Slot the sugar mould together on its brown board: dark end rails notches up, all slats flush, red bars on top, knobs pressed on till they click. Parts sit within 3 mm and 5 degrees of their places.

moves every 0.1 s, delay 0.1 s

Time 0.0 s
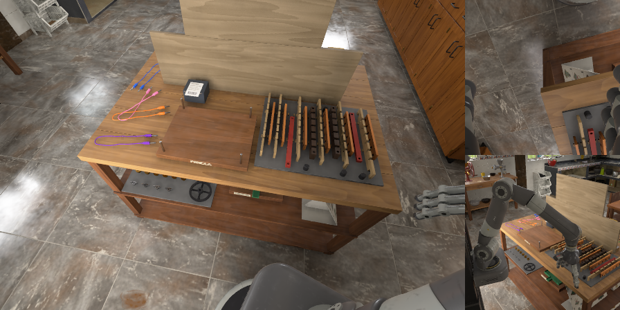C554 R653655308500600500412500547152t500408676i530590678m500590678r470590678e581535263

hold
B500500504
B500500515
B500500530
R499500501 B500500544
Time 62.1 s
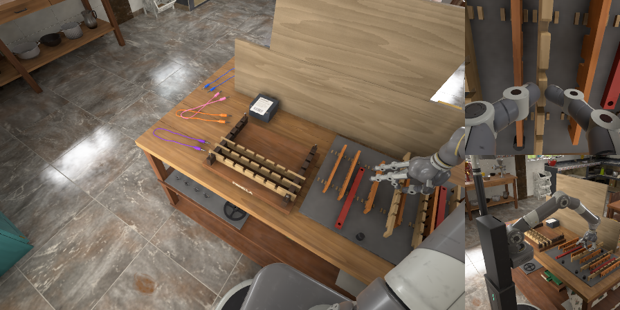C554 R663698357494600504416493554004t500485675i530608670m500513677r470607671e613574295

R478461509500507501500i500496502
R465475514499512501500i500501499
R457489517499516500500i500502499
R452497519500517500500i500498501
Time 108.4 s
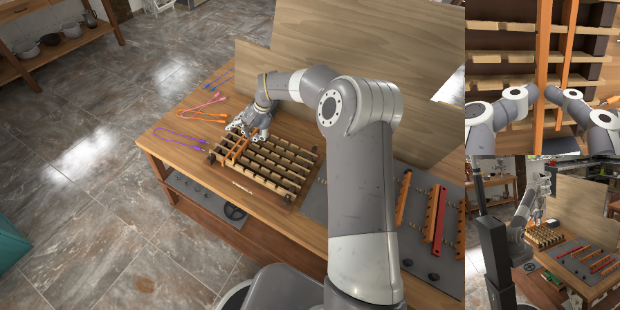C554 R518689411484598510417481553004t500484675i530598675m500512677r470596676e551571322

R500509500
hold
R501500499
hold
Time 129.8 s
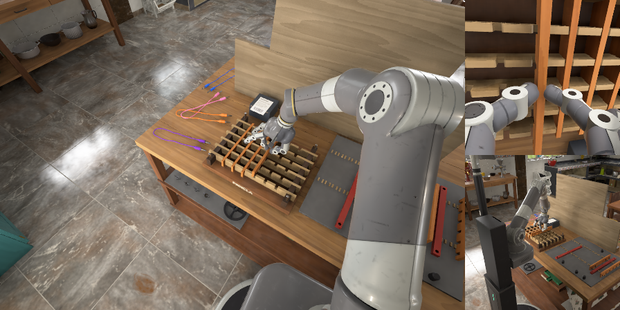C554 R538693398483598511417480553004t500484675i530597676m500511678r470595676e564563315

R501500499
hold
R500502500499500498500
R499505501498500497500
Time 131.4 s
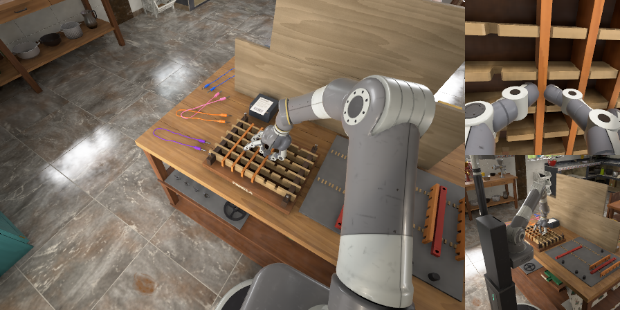C554 R538705398486599508417484553004t500484675i530597676m500511678r470595676e562570320

Rt500508497m500490496
R500499500t500499500m500499500
R500498500t500498500m500501500
R500496499t500497500m500502500
R500490499t500497500m500503500
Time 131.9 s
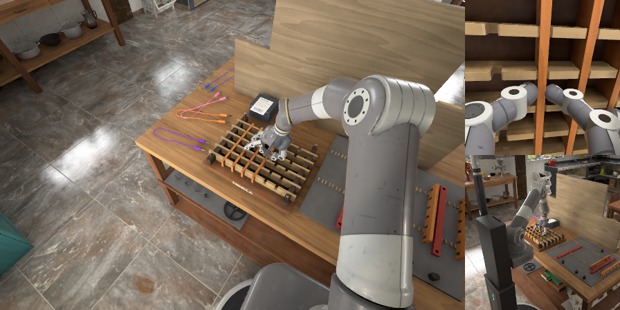C554 R538705398486599508417484553008t500482676i530597676m500513678r470595676e562570320

R501482499t500501500m500499500
R506471498t500499500i500509495m500504500r500510495
R513464495i500516490r500518490
R528471489t500499500i500516490r500519489
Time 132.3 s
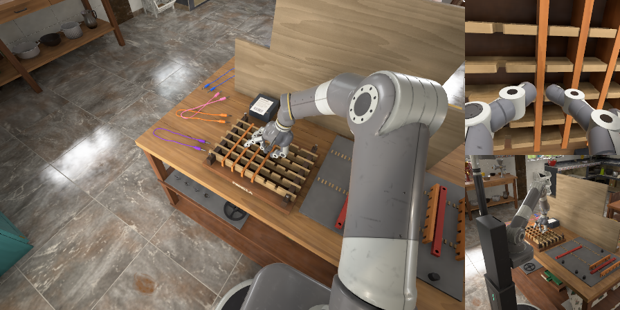C554 R539697398487599509417484553010t500481676i530598675m500514678r470597675e562565317

R541484484i500516489r500516489
R547494481500500501500i500513491r500513490
R549498481i500510492
R549500480r500506495
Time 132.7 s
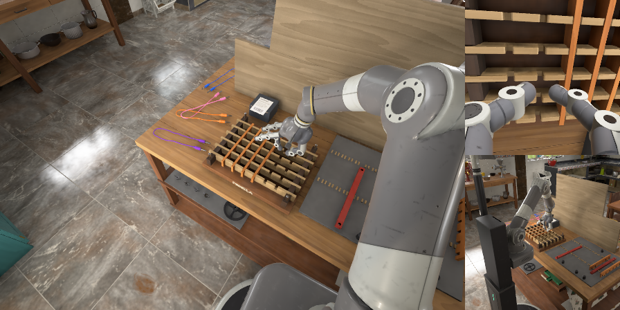C554 R555688392486599509417483553015t500480676i530619662m500518678r470619662e570558308

R548500481
R548500481
R549500481i500501499
R549500480
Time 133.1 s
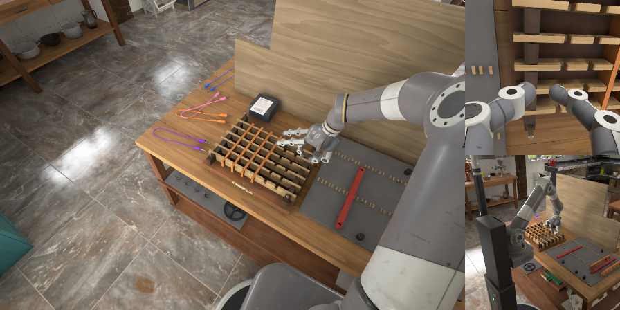C554 R577688383486599509417483553015t500480676i530624657m500518678r470624657e581556302

R549500481
R549500481500500500500
R549500481
R548500481
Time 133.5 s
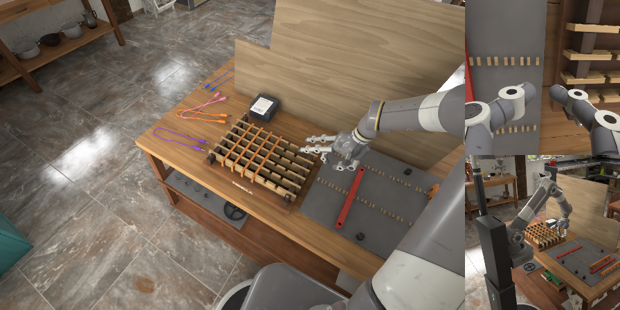C554 R599688375485598509417483553015t500480676i530625657m500518678r470624657e591556295

R548500481
R549500481500500500500
R549500481
R548501481
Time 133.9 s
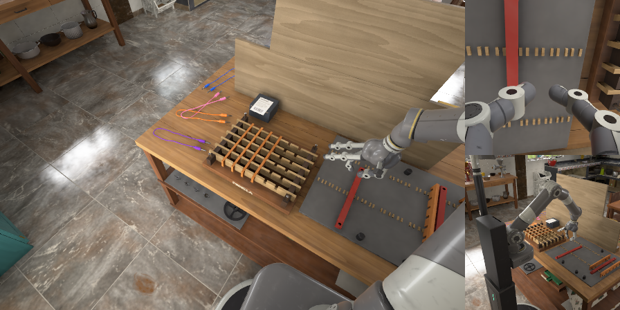C554 R618688368485598510417483553015t500480676i530625657m500518678r470624657e601557289

R548500481
R548500480500501500500
R549500480
R549500481500500500500
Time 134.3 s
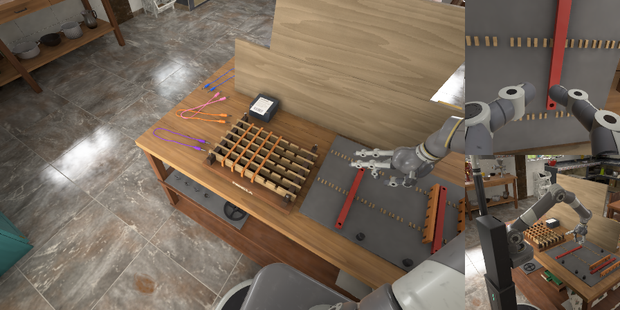C554 R642688358485598510417482553015t500480676i530625657m500518678r470624657e610561284

R549500482
R548501481500500500500
R548500481
R549500481
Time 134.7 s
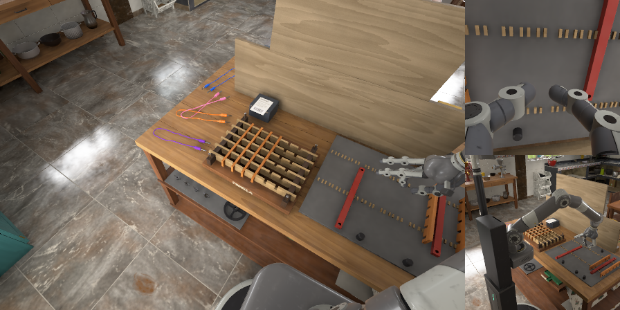C554 R664688350484598510417481553015t500480676i530625657m500518678r470624657e619568280

R548502481
R546509481501500500500
R541517483
R528525489
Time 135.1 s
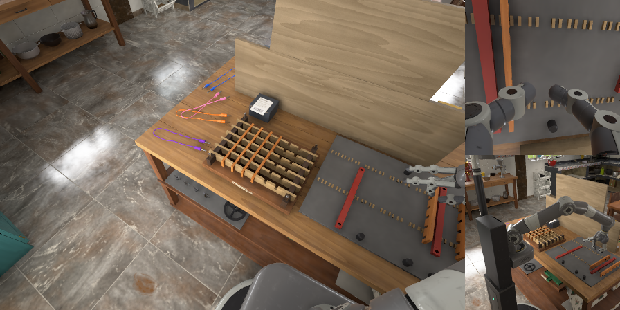C554 R682689343484598510417481553015t500480676i530625657m500518678r470624657e628579277

R514529495
R504522499
R500512500
hold
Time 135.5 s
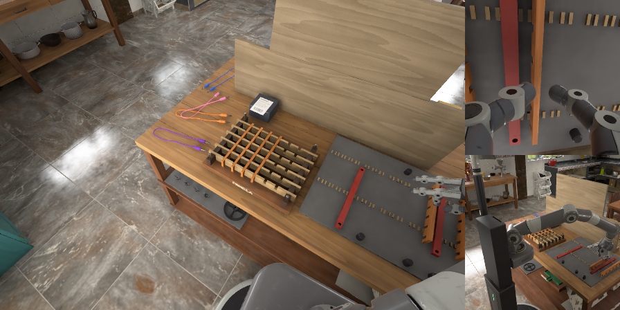C554 R693700338483598510417480552015t500480676i530625657m500518678r470624657e633590277

hold
R500500501
hold
R499501500
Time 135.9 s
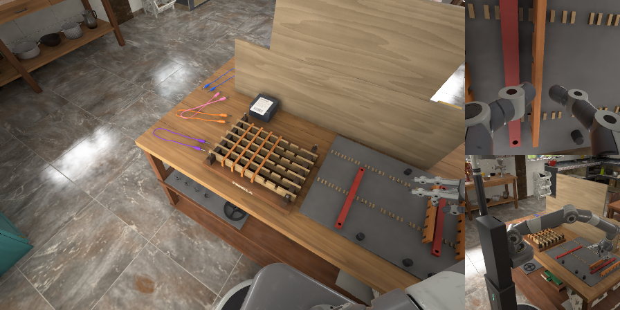C554 R693701339484598511417481553015t500480676i530625657m500518678r470624657e633591278

R499507500
R500514500
R500514500
R500510500
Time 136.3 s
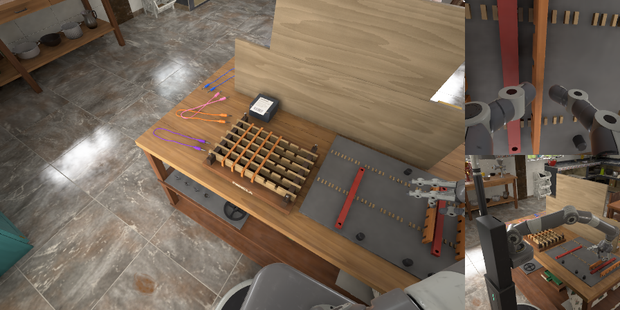C554 R693706339484598510417481553015t500480676i530625657m500518678r470624657e633592278

R500507500
R500507500
hold
R500501500
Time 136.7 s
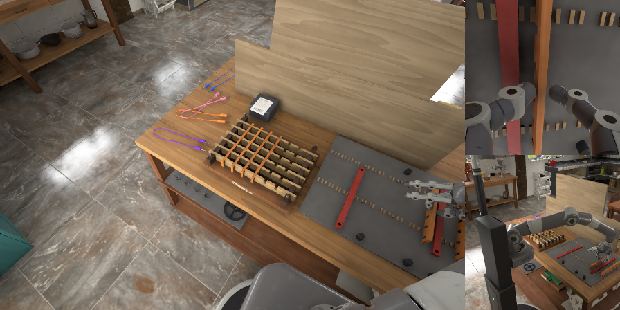C554 R693709339484598511417481552015t500480676i530625657m500518678r470624657e634595278

Rt500504500m500495500
Rt500505500
Rt500505500m500495500
Rt500505500m500494500
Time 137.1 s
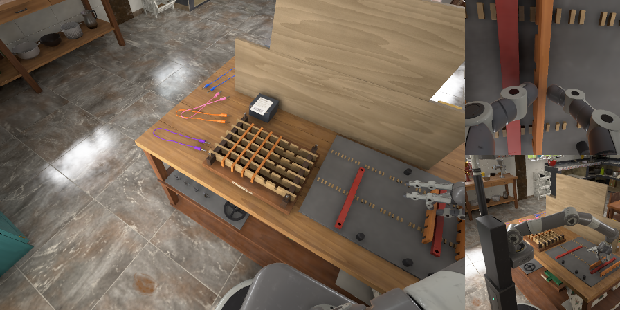C554 R693709339484598511417481553008t500483676i530625657m500514678r470624657e634595279

Rt500503499i500499501m500494498r500499500
Rt500508496i500494505m500486493r500496503
Rt500513494i500493506m500479489r500493506
Rt500514493i500492506m500479489r500492506
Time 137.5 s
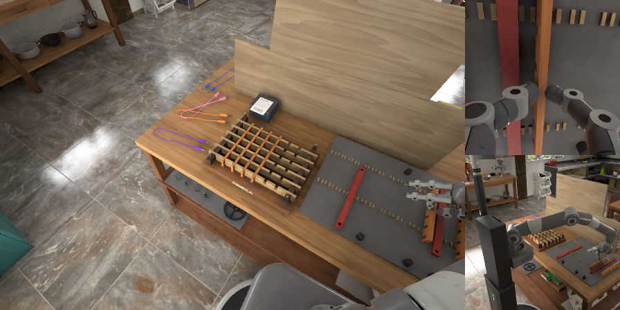C554 R693709339484598511417481553005t500484676i530622659m500512678r470622659e634595278

R500498500t500515494i500492506m500479490r500492506
R500491500t500514494i500492506r500492506
R500481500i500492505r500492505
R499466500i500492505r500492505
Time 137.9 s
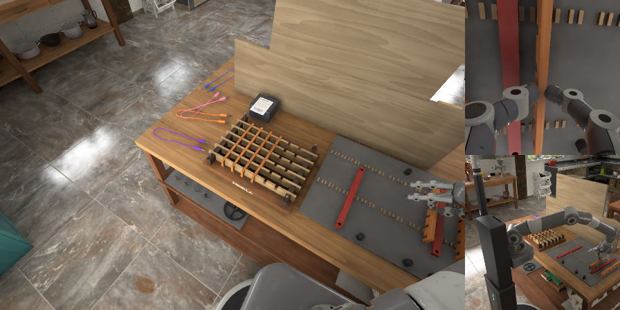C554 R693706339484598511417481553004t500485676i530612667m500512678r470612667e634594278

R496456501i500492505r500492505
R486454505i500492505r500492505
R473461510499500501500i500492505r500492504
R460476516i500493504r500493504
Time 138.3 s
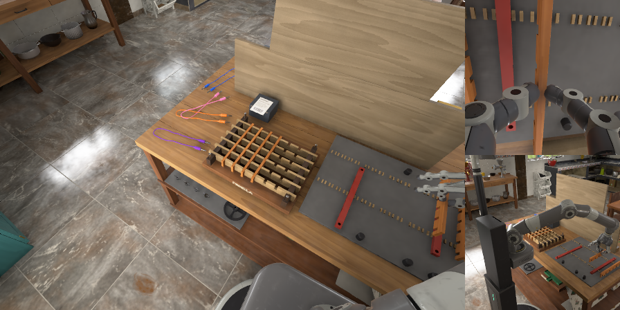C554 R689688340484598511417481553004t500485676i530602673m500512678r470602673e630582277

R452490519r500494503
R449498519
R449499519e477476509
R449499519e477479510
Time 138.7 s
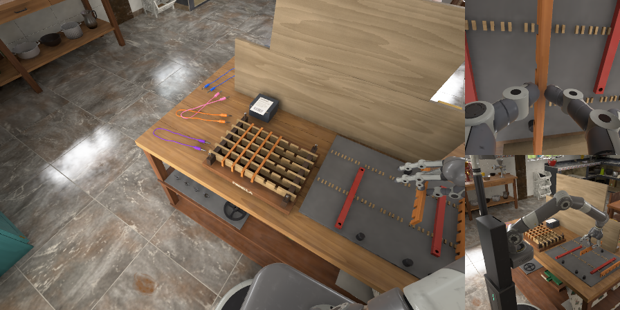C554 R668684348484598510417481553004t500485676i530597676m500512678r470596676e621569278

R449500519500500500500e479482508
R449500519
R449499519
R448499519
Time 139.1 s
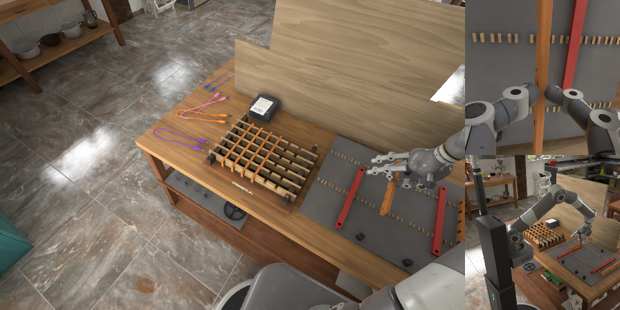C554 R645684356484598510417481553004t500485676i530597676m500512678r470595676e611561282

R449499519
R449500519
R449500519
R449500519
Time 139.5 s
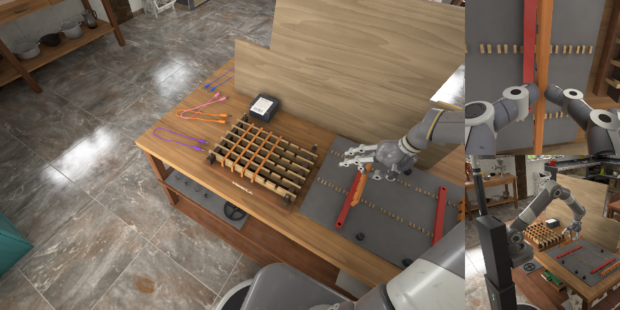C554 R622684365484598510417481553004t500485676i530597676m500512678r470595676e602556286

R449499520
R449499519
R449500519
R449499519
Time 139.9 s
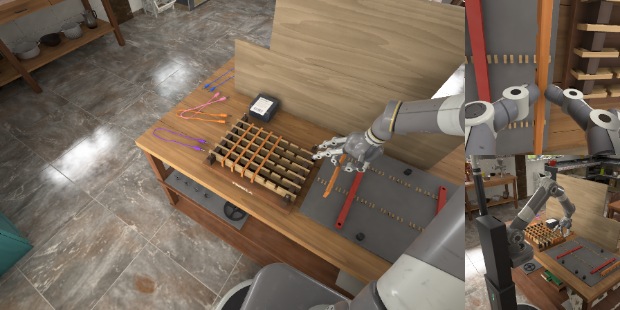C554 R602684372484598510417481553004t500485676i530597676m500512678r470595676e593553291

R449499519
R449500519
R449500519
R450500519
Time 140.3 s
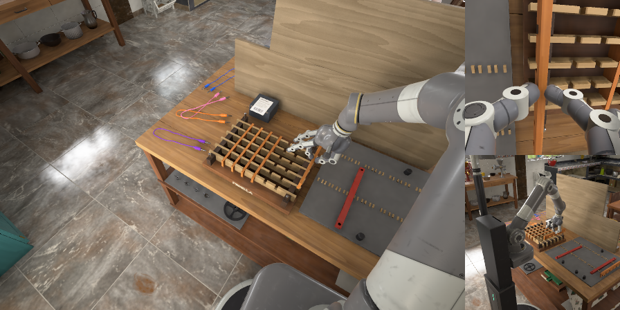C554 R577684381484598510417481553004t500485676i530597676m500512678r470595676e583553298

R450500519
R453502518
R458506515
R472515510
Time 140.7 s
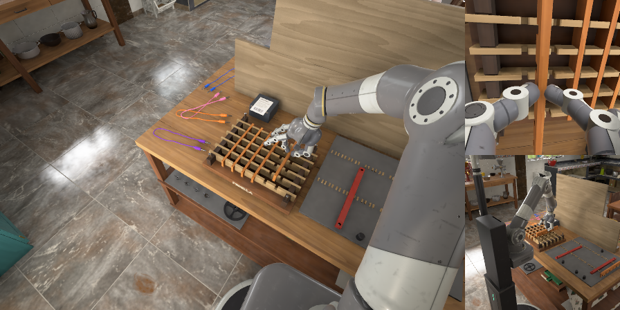C554 R558685388484598510417481553004t500485676i530597676m500512678r470595676e573555304

R485521506
R495518502
R500511500
R501505499
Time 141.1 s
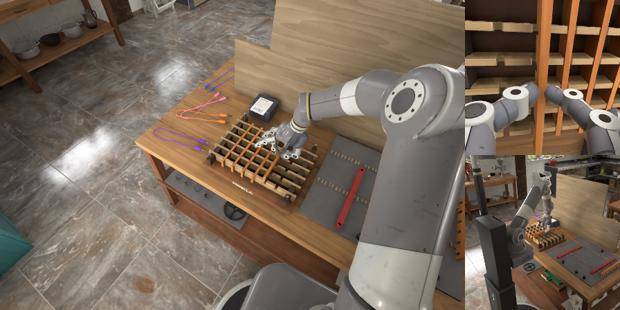C554 R549693391484598510417481553004t500485676i530597676m500512678r470595676e570560310

hold
hold
R500501500499500498500
R500503500498500496500
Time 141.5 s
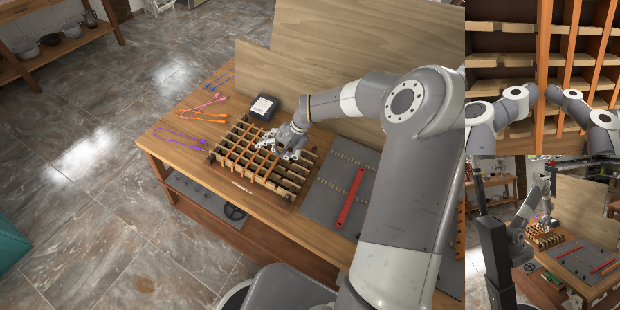C554 R549693391484598510417481553004t500485676i530597676m500512678r470595676e570560311

R499506501
R499508500
R501509499
R500510499
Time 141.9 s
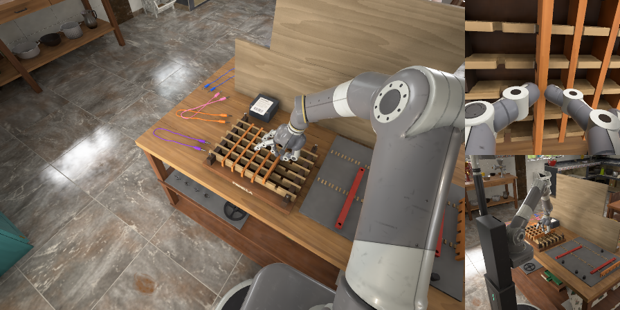C554 R549696391487599508417485553004t500485676i530597676m500512678r470595676e568562313

R499510500
R500509501
R501509500
R500510499
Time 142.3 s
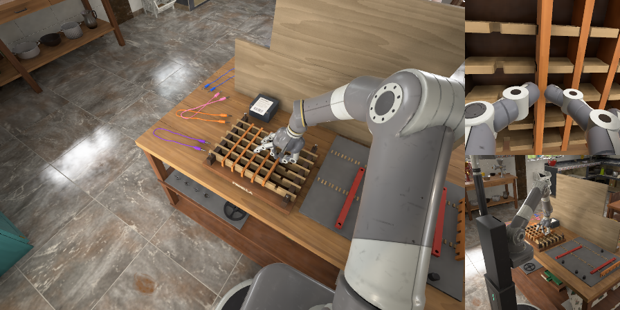C554 R549700391487599508417485553004t500485676i530597676m500512678r470595676e568564315

R500510500
R500508500
R500505500
hold
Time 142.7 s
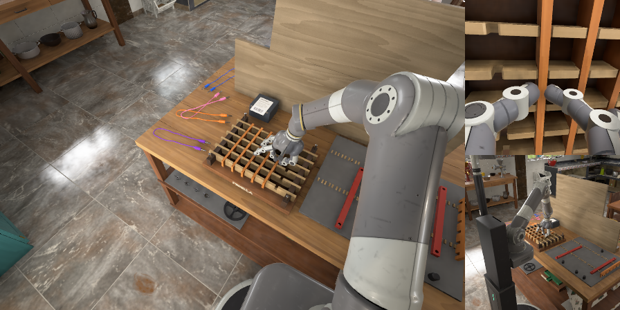C554 R549705391487599508417485553004t500485675i530597676m500512678r470595676e568566316

hold
R500500499t500511496m500484494
R500499499t500504499m500495498
R500499500t500499500m500501500
R500497500t500498500m500502500
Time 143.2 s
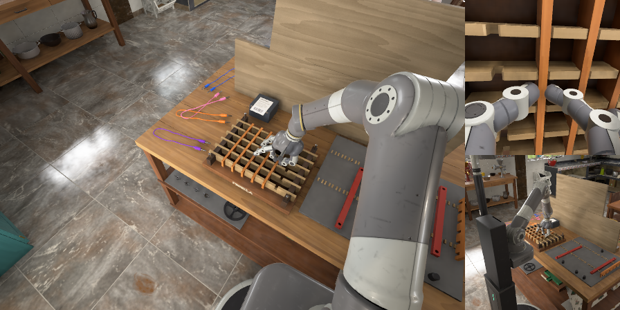C554 R549705391487599508417485553005t500484676i530597676m500512678r470595676e568566316

R500490500t500497499m500502499
R501482499t500500499m500499499
R506471498t500498500i500505497m500503500r500505497
R513464495i500516491r500517491
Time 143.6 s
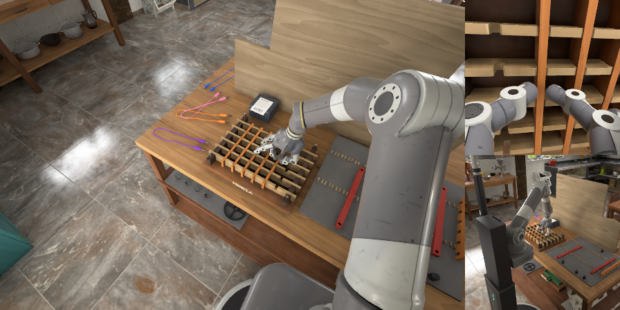C554 R549702391487599508417485553009t500482676i530597676m500515678r470595676e568564314

R528470489i500520487r500519489
R541483483i500519487m500502500r500518489e516486480
R549494480500500500500t500499500r500512491e519490482
R549499480i500508493r500510492
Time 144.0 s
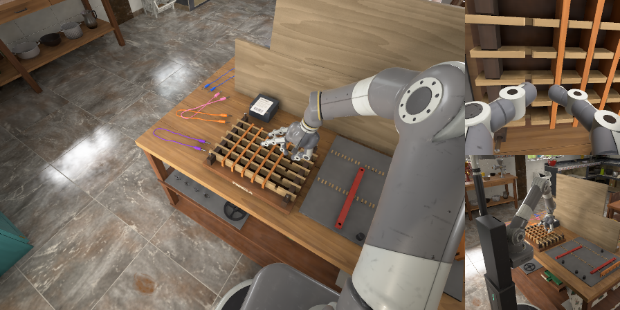C554 R561688387488599509417485553013t500481676i530616664m500517678r470614666e573556306

R549500480500500500500
R549501479501500500500i500503497r500504496
R549500479i500503497
R549500479i500503497
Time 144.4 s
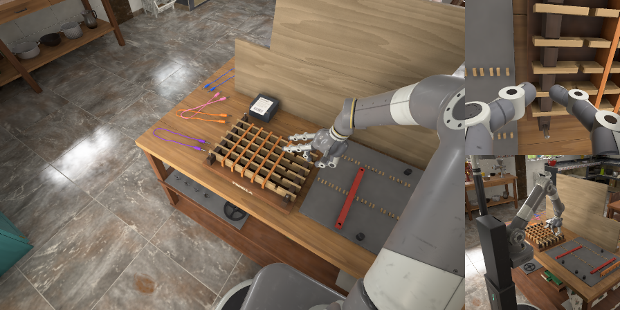C554 R582688378487599510417484553015t500480676i530620661m500518678r470623658e583553298

R549500480500500500500i500503497
R549500480i500503497
R549500480501500500500i500503497
R549500480
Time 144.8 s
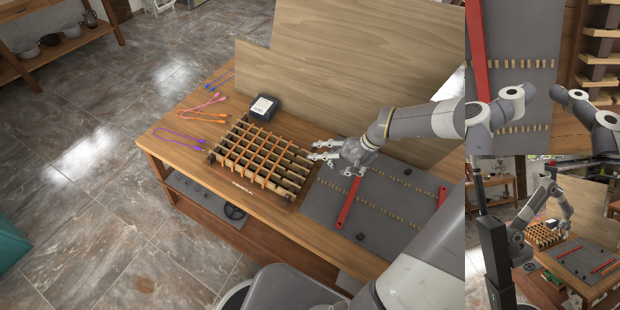C554 R601688370487599511416483552015t500480676i530619662m500518678r470624657e593553291

R549500480i500506494
R549500480501500500500
R548500480
R549500479
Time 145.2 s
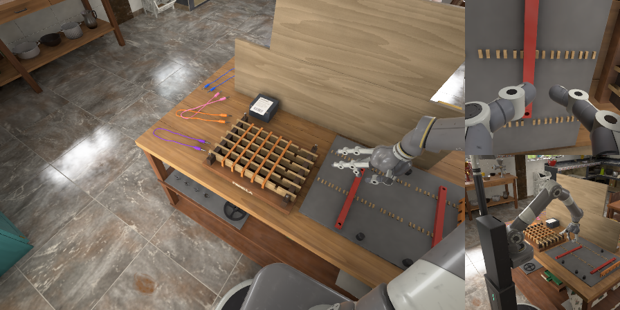C554 R626688360487598512416482552015t500480676i530618663m500518678r470624657e603556284

R549500480500501500500
R549501480
R549500480501500500500
R548500479
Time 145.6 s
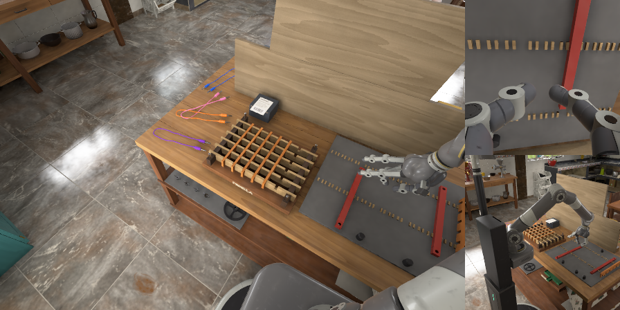C554 R645688353487598513417482552015t500480676i530619662m500518678r470624657e612560279

R548500479501500500500
R549500480
R549501480
R549501480501500499500
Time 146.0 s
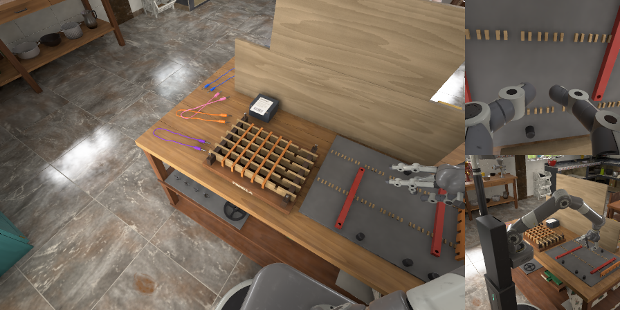C554 R669688343486598514417480552015t500480676i530619662m500518678r470624657e621567273

R549500480
R549500479
R549501480501501500500
R548502481
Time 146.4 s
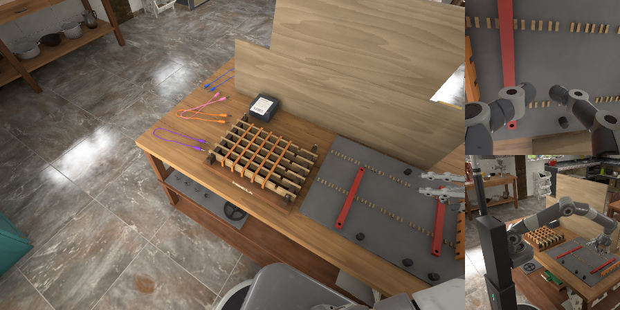C554 R691688334486598515416480551015t500480676i530619662m500518678r470624657e630578270

R546509481
R540517483501500499500
R527526489
R514529495
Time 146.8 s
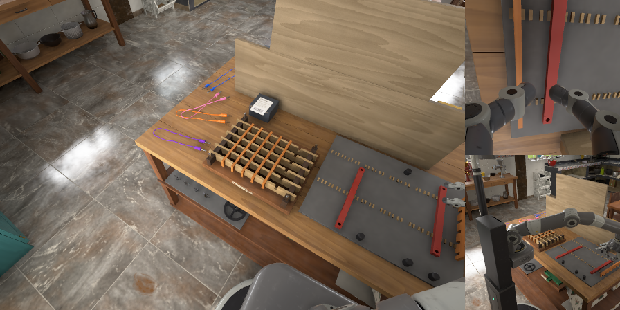C554 R711692326485598517417479551015t500480676i530619662m500518678r470624657e638596270

R504522499
R501511501
R500504500
hold
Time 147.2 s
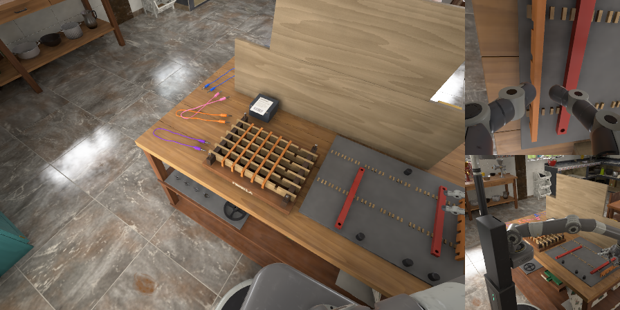C554 R715701324486598517417479551015t500480676i530619662m500518678r470624657e640605270

hold
hold
R500507501
R500514501
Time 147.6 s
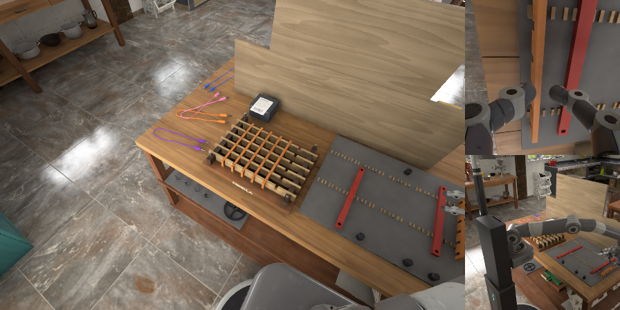C554 R715702324486598517417479551015t500480676i530619662m500518678r470624657e640605270

R500515500
R500509500
R500507500
R500507500
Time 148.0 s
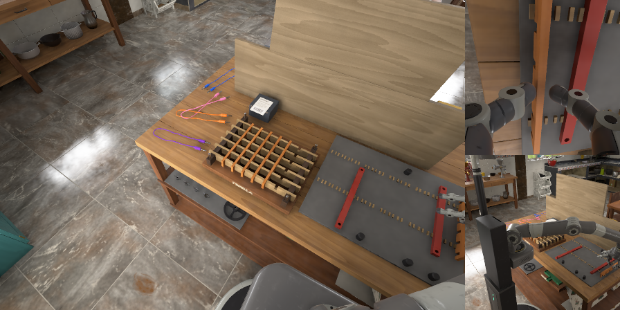C554 R715707325486598517417479551015t500480676i530619662m500518678r470624657e641608271

R500505500
hold
hold
Rt500504500m500496500
hold
